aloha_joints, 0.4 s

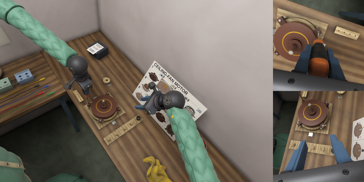R joints 69 35 -77 105 -78 65 -49, 690 49 1102, -22 62 -76, 94 35 1, 46. L joints 99 68 -123 134 -105 71 -107, 516 315 1025, 0 0 -100, -9 100 0, 29. Torso joints 841. Base. Camera 370 -218 1801, 41 40 -82, 79 -60 10
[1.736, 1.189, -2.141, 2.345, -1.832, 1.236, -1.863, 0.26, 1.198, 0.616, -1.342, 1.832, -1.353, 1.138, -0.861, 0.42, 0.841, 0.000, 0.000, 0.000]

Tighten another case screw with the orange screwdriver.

[1.768, 1.183, -2.186, 2.346, -1.837, 1.212, -2.590, 0.17, 1.198, 0.615, -1.343, 1.831, -1.354, 1.138, -0.862, 0.42, 0.842, 0.000, 0.000, 0.000]
